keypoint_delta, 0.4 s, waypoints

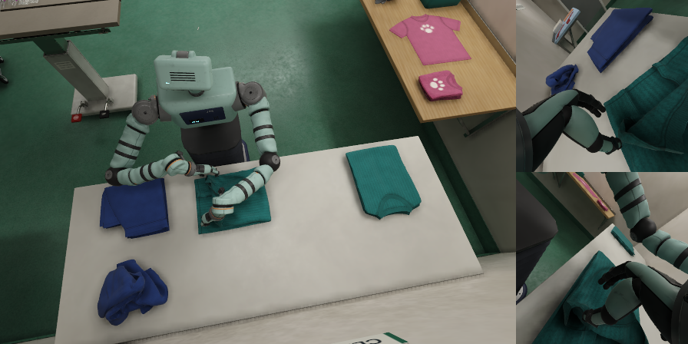R -231 1045 410, 9 100 2, 99 -9 9, 50, tips 13 8 104, 17 71 106, 3 71 105. L -193 1044 199, 17 98 3, 92 -17 34, 50, tips 13 -8 104, 17 -71 105, 4 -71 106. Base. Camera 1147, 0 93 37, 100 0 0

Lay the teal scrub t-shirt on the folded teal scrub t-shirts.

R504499500507498502486501499t500506500i500496500m500495500 L512499507488501496513497505t500494500i500508500m500505500 B500500500
